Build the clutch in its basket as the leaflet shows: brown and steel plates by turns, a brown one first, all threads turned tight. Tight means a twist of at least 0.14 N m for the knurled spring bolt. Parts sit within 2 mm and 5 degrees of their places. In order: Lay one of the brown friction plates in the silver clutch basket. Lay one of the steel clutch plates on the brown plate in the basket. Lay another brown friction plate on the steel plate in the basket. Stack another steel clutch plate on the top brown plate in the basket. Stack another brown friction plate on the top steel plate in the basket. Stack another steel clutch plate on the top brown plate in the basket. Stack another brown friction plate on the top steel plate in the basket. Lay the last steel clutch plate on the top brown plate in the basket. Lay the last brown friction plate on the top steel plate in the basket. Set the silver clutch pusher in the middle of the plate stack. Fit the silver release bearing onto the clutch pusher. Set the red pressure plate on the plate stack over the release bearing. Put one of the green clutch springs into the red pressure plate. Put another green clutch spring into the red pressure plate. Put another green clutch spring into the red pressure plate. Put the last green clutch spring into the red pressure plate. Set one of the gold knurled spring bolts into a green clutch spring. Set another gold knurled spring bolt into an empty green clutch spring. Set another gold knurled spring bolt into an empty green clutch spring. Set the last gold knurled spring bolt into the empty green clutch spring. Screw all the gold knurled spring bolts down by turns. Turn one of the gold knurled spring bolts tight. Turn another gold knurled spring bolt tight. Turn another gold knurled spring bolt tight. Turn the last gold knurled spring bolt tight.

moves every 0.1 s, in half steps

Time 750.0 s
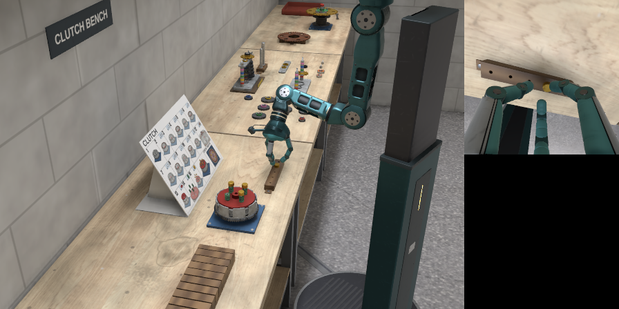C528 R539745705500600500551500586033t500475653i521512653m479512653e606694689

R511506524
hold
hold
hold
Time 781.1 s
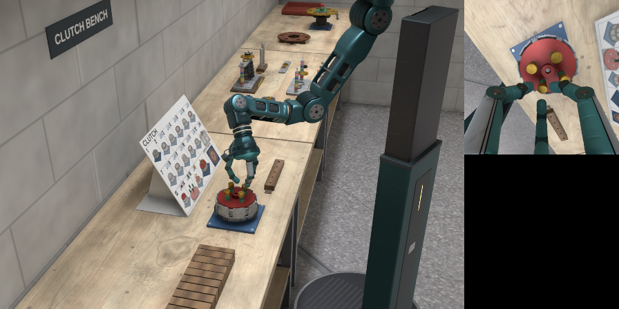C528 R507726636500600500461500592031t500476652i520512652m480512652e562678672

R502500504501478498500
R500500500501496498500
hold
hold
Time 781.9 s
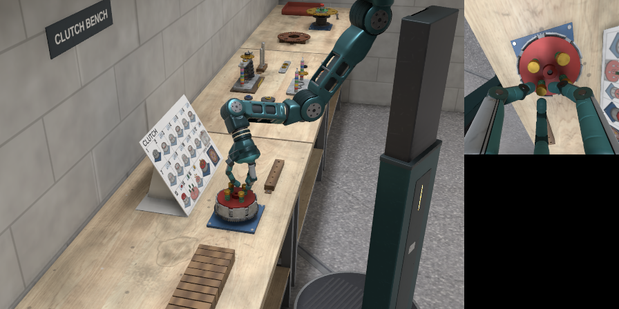C528 R507730637500600500451500587025t500479652i518510652m482510652e561677672

Rt500504500i497498500m504498500
Rt500504500i497498500m504498500
Rt500504500i496498500m504497500
R500500500t500499500i496498500m500500499
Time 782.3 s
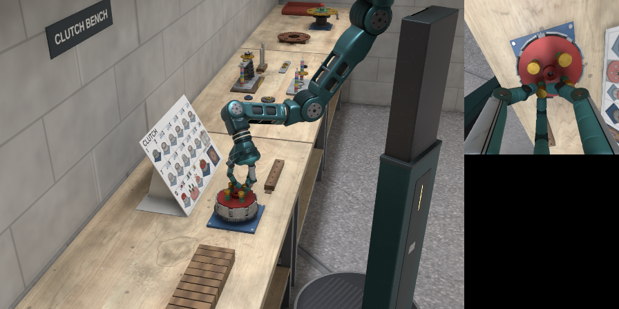C528 R507731637500600500451500587018t500483653i515509652m486508653e561678672

Rt500504498i495497497m507496496
R500500500500506500500t500514493i483490490m519489489
R500500500500540500500t500518491i479488486m523486485
R500500500500576500500
R500498500499594502500
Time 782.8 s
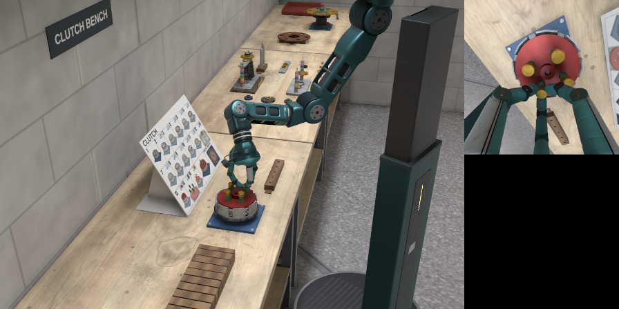C528 R507731637501600500476500597014t500484652i513508652m487507652e565680673

R500498500501598503500t500518491i479488486m523487485
R500500500500598500500t500517491i480488487m521487486
R500498500500598500500
R500498500500600500500t500516491
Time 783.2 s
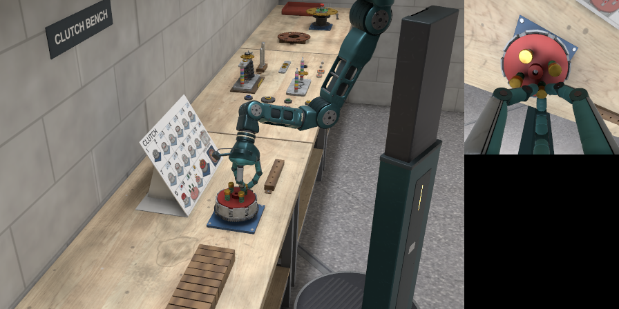C528 R507731637501600500543500590014t500485652i513508652m487507652e575686675

R500498500499594502500
R500498500499560502500
hold
R500498500502504501500t500517491i478487486m523486485
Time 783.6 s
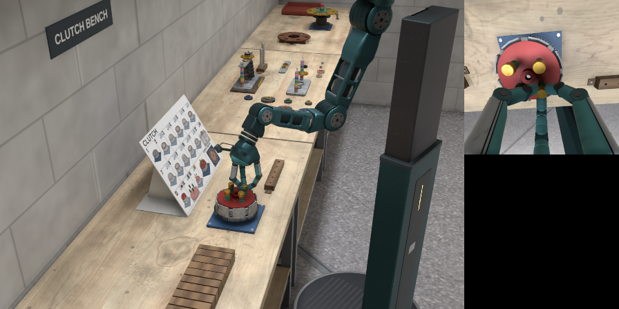C528 R507731636500600500577500563014t500485652i513508652m487507652e580688674

Rt500520489i476486483m525485482
Rt500522487i473484480m528483479
Rt500523486i472484478m529483478
Rm529483478
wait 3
R499496502
hold
hold
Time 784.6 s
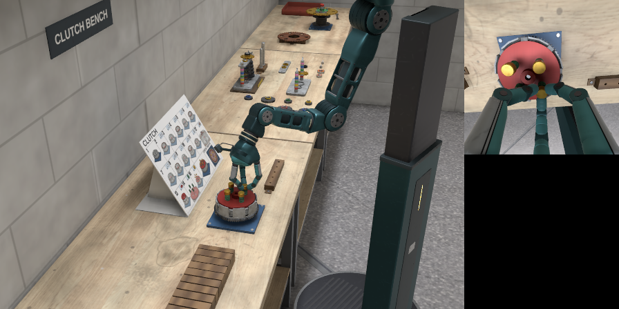C528 R507731636500600500577500563014t500485651i513508651m487507652e580688674

R499496502500502500500t500512494i485491491m516491491
Rt500499500i499500500m501500500
Ri501500500m499500500
R500496500500500500500t500499500i501501500m499500500
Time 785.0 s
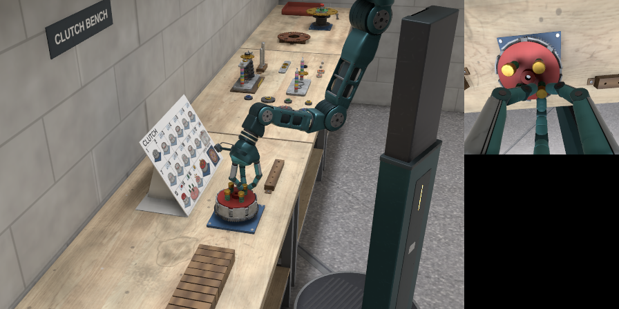C528 R507731637500600500578500563018t500483652i515509652m485509653e580687674

Rt500499499i501501499m499500499
Rt500498500
Rt500499500
Rm500500499
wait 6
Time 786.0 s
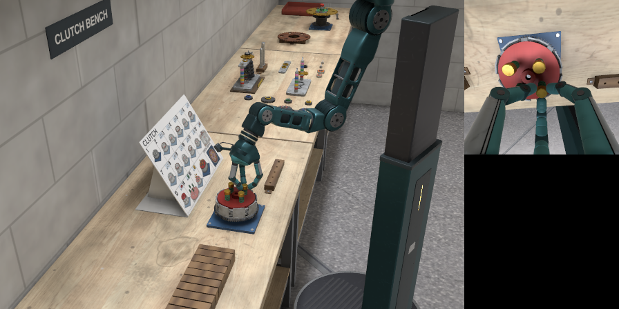C528 R507731636500600500578500563020t500481652i516509651m484509651e580687674

R502502501
hold
R500502500i501501500m499501500
hold
Rm499501501
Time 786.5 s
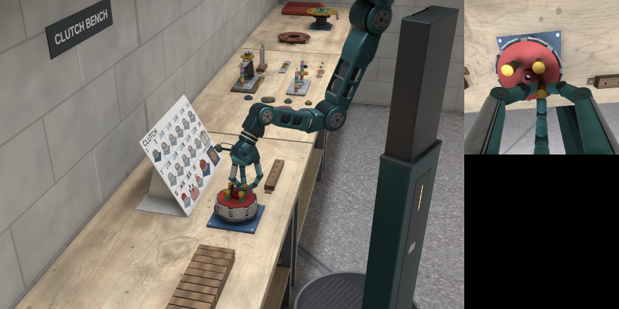C528 R507731636500600500578500563021t500481652i516510651m484510651e580687674

R500498500500494500500t500496501i503502501m497502501
R500486500500462500500m496502501
R502476501500426500500t500496500i503502501
R500472500500406500500t500498500
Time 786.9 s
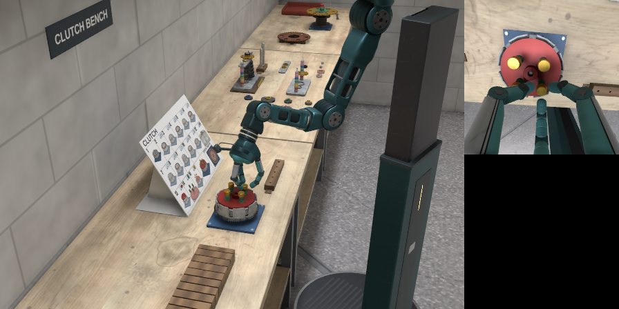C528 R508729637500600500560500580029t500478652i519511652m480512653e578687675

R497478501500400500500
R497488501498400499500
R497496501498400499500
R498500499500402500500
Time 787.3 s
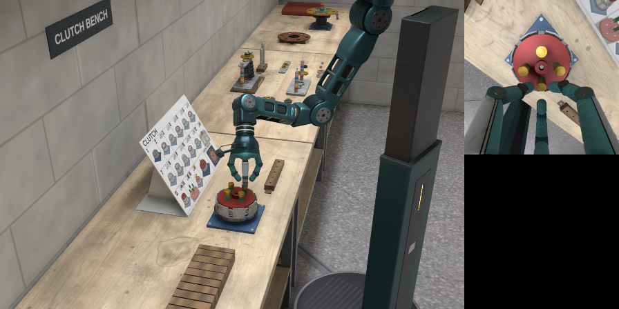C528 R507726637500600500494500600030t500477652i520512652m479512653e568682674

R498500499500408500500
R500498500501440498500
R500498500
R500500500500496500500
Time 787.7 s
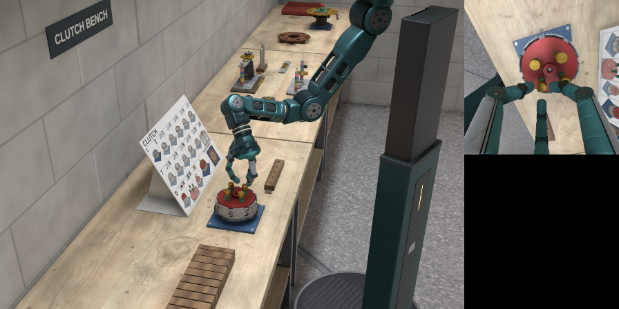C528 R507726636500600500452500588030t500477652i520512652m479512653e561677672

hold
hold
R499514502t500502500i498499500m503498500
R499528502t500505500i496498500m505497500
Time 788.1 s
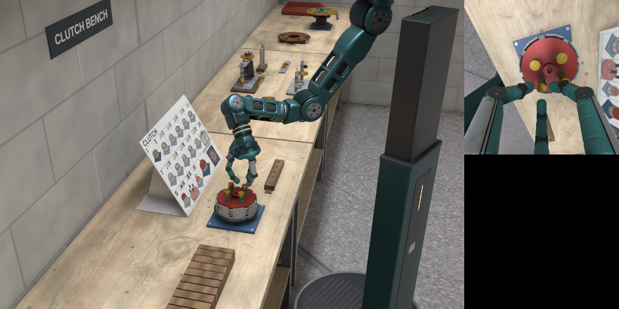C528 R507727636500600500451500587030t500477652i520511652m480512653e561677672

R502530501i496498500
R500520500t500505500i496497500m505497500
Rt500505500i496497500m505497500
Rt500505500i496497500m505497500
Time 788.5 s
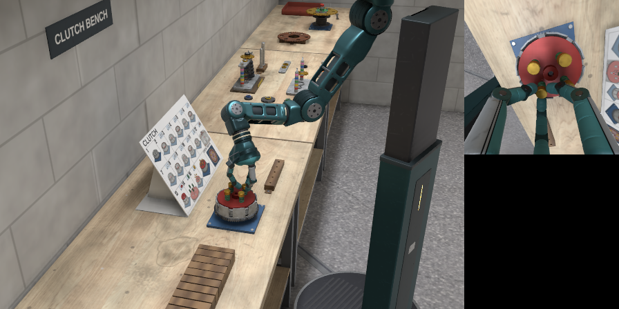C528 R507731636500600500451500587018t500483653i515509653m485509653e561678672

Rt500501500i499499500m502499499
Rt500510495i487493493m514492492
Rt500519489i476486483m525486482
R500500500500506500500t500525484i470482476m531482475
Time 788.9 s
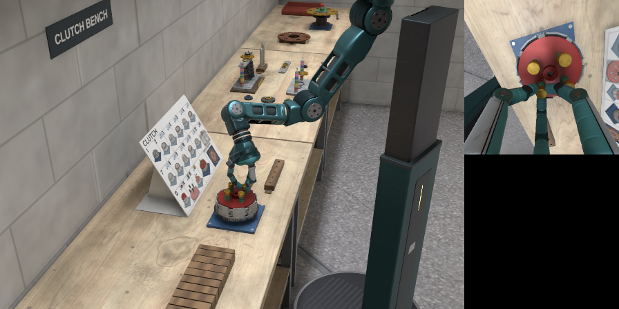C528 R507731637500600500451500587014t500485652i513508652m487508653e561678672

R500500500500540500500t500522487i473485480m528484479
R500498500500576500500t500517491i479488486m522487485
R500498500500596500500t500517490i478487485m524486484
R500498500500598500500t500517491i479488486m522487485
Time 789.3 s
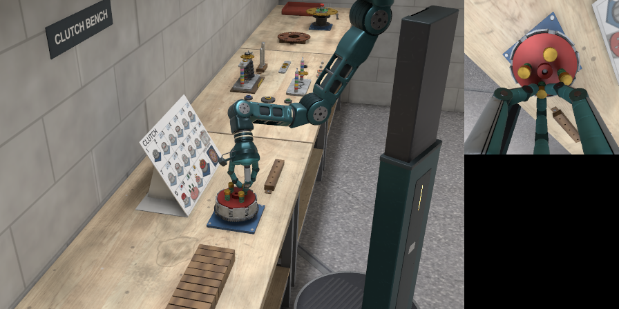C528 R507731636500600500493500600014t500485652i513508652m487507652e568682674

R500498500499598502500t500519489i476486483m525485482
R500498500499600502500t500521488i474485481m528484480
R500498500500600500500t500524486i471483478m530482477
R500498500500592500500
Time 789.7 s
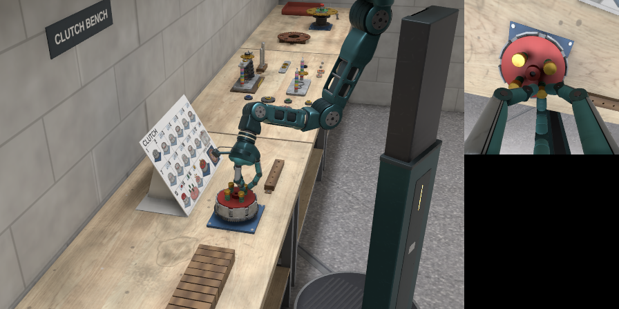C528 R507731636501600500558500581014t500485652i513508652m487507652e577687675

R500498500499560502500
R500498500501526503500t500523486
hold
hold
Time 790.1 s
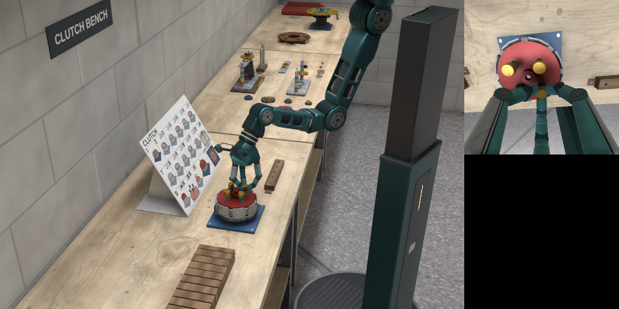C528 R507731636499600500578500563013t500485652i513508652m487507652e580688674

hold
Rt500512494i484491491m516490490
Rt500500501i499500500m501500500
Rt500499500i501500500m499500500
Rt500499500i501500500m499501500
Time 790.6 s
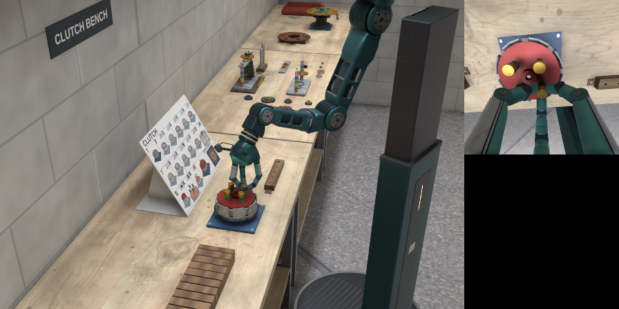C528 R507731636499600500578501563018t500483653i515509653m485509653e580688674

Rt500498499i501501499m499500499
Rt500498499i502501499m499501499
R502500501t500498499m499501499
Rt500499500
Rm498501500
Rt500499501
